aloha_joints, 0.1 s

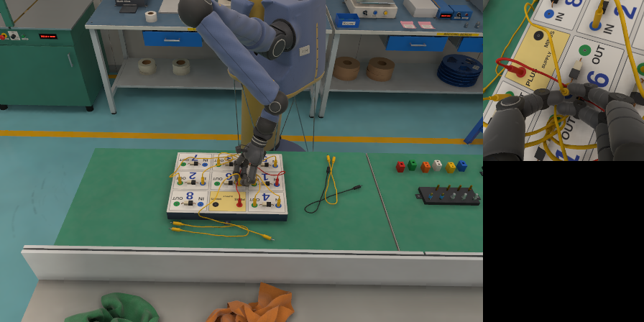R joints -4 125 -25 126 -64 -8 -28, 419 -765 60, -4 -45 -89, -89 43 -17, 0, tips 0 -10 160, 15 15 164, -15 0 153. Torso joints 554. Base. Camera 1166 -1551 1194, -50 53 -68, 71 70 2
[-0.078, 2.175, -0.429, 2.196, -1.116, -0.145, -0.497, 0.00, 0.000, -0.010, 0.160, 0.015, 0.015, 0.164, -0.015, 0.000, 0.153, 0.554, 0.000, 0.000, 0.000]

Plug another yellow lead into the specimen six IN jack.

[-0.063, 2.176, -0.440, 2.196, -1.110, -0.136, -0.505, 0.00, 0.000, -0.003, 0.152, 0.015, 0.003, 0.154, -0.015, 0.008, 0.156, 0.553, 0.000, 0.000, 0.000]
